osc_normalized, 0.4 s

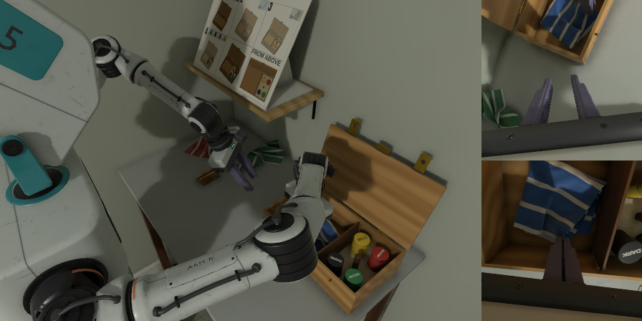R 574 -161 64, -3 0 -100, -3 -100 0, 2. L 535 27 161, 37 -21 -91, -82 -53 -21, 35. Base. Camera 143 -538 818, 41 65 -64, 82 -58 -5

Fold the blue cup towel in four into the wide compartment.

[-0.022, -0.010, -0.035, 0.001, 0.000, -0.055, 0.99, 0.000, 0.000, 0.000, 0.000, 0.000, 0.000, 0.45, 0.000, 0.000, 0.000]
